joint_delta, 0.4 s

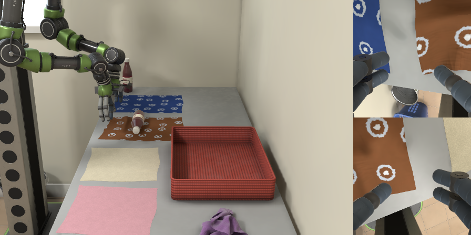R joints -30 -21 102 17 -61 121, 315 -101 896, 9 -28 -96, -18 -95 26, 47, tips 0 -33 145, 12 32 147, -12 32 147. L joints -25 -14 93 21 -77 100, 321 117 874, 3 34 -94, -18 -92 -34, 52, tips 0 34 146, 12 -34 147, -12 -35 147. Torso joints 840. Base. Camera 604 -1844 1587, 0 93 -37, 100 0 0

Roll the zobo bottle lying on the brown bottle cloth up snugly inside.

R523502488550424285501t500500500i500500500 L546492500540435292496t500499499i500502500m500503500 B500500500
